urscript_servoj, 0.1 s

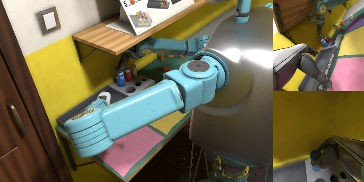R joints 56 6 -54 79 7 -75 106, 633 -2 132, 33 50 -80, 78 -63 -8, 21, tips 15 21 124, 15 70 125, 6 45 63. L joints 97 74 -124 117 16 -3 59, 459 244 117, 27 -26 -93, -68 63 -37, 96, tips 15 12 123, 21 -106 124, 4 -106 125. Torso joints 337. Base. Camera -217 738 813, 57 -57 -60, -75 -66 -9
servoj([0.9696, 0.1067, -0.9393, 1.3774, 0.1212, -1.3010, 1.8442]) # right
rq_move(198) # right
set_thumb([0.015, 0.021, 0.124]) # right
set_index([0.015, 0.070, 0.125]) # right
set_middle([0.006, 0.045, 0.063]) # right
servoj([1.6924, 1.3001, -2.1660, 2.0360, 0.2846, -0.0569, 1.0365]) # left
rq_move(0) # left
set_thumb([0.015, 0.012, 0.123]) # left
set_index([0.021, -0.106, 0.124]) # left
set_middle([0.004, -0.106, 0.125]) # left
set_torso([0.337])
set_base([0.000, 0.000, 0.0000])

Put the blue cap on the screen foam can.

servoj([0.9658, 0.1105, -0.9396, 1.3856, 0.1199, -1.3037, 1.8453]) # right
rq_move(239) # right
set_thumb([0.017, 0.047, 0.117]) # right
set_index([0.019, 0.045, 0.117]) # right
